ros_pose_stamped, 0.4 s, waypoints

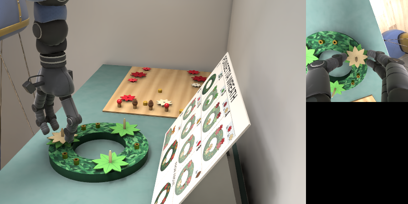R 494 -441 62, -1 0 -100, -84 55 0, 56, tips 0 -40 176, 15 39 178, -15 39 178. Base. Camera 798 -1172 476, -7 92 -40, 99 10 3
pose: {position: {x: 0.4940, y: -0.4406, z: 0.0622}, orientation: {x: 0.475, y: -0.880, z: -0.001, w: 0.002}}
gripper: {position: 0.0561}
thumb: {thumb_x: 0.0000, thumb_y: -0.0400, thumb_z: 0.1765}
index: {index_x: 0.0152, index_y: 0.0385, index_z: 0.1783}
middle: {middle_x: -0.0152, middle_y: 0.0388, middle_z: 0.1778}
base: {forward: 0.0000, left: 0.0000, turn_left: 0.000}

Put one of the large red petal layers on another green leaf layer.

pose: {position: {x: 0.4962, y: -0.4257, z: 0.0872}, orientation: {x: 0.475, y: -0.880, z: -0.002, w: 0.002}}
gripper: {position: 0.0563}
thumb: {thumb_x: 0.0000, thumb_y: -0.0405, thumb_z: 0.1767}
index: {index_x: 0.0152, index_y: 0.0385, index_z: 0.1784}
middle: {middle_x: -0.0152, middle_y: 0.0394, middle_z: 0.1779}
